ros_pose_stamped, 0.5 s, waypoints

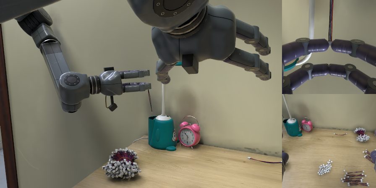R 612 -361 327, 65 64 -41, 73 -68 10, 151, tips 22 -87 176, 22 87 176, -22 87 176, -22 -87 176. L 661 97 236, 100 6 5, -6 99 -10, 3, tips 22 12 155, 22 -10 156, -22 -7 155, -22 8 155. Camera 337 -785 373, 31 93 -20, 95 -32 -1
right_pose: {position: {x: 0.6118, y: -0.3614, z: 0.3267}, orientation: {x: -0.758, y: -0.361, z: -0.513, w: 0.180}}
right_gripper: {position: 0.1513}
right_thumb: {thumb_x: 0.0221, thumb_y: -0.0874, thumb_z: 0.1760}
right_index: {index_x: 0.0221, index_y: 0.0872, index_z: 0.1761}
right_middle: {middle_x: -0.0221, middle_y: 0.0872, middle_z: 0.1761}
right_ring: {ring_x: -0.0221, ring_y: -0.0872, ring_z: 0.1761}
left_pose: {position: {x: 0.6607, y: 0.0973, z: 0.2359}, orientation: {x: -0.057, y: 0.688, z: -0.014, w: 0.723}}
left_gripper: {position: 0.0025}
left_thumb: {thumb_x: 0.0221, thumb_y: 0.0117, thumb_z: 0.1555}
left_index: {index_x: 0.0221, index_y: -0.0100, index_z: 0.1559}
left_middle: {middle_x: -0.0221, middle_y: -0.0073, middle_z: 0.1550}
left_ring: {ring_x: -0.0221, ring_y: 0.0077, ring_z: 0.1550}

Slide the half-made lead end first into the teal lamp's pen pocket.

right_pose: {position: {x: 0.6119, y: -0.3612, z: 0.3268}, orientation: {x: -0.758, y: -0.361, z: -0.513, w: 0.180}}
left_pose: {position: {x: 0.6607, y: 0.0970, z: 0.2357}, orientation: {x: -0.058, y: 0.688, z: -0.015, w: 0.723}}
left_gripper: {position: 0.0000}
left_thumb: {thumb_x: 0.0221, thumb_y: 0.0087, thumb_z: 0.1545}
left_index: {index_x: 0.0221, index_y: -0.0038, index_z: 0.1525}
left_middle: {middle_x: -0.0221, middle_y: -0.0027, middle_z: 0.1528}
left_ring: {ring_x: -0.0221, ring_y: 0.0031, ring_z: 0.1528}
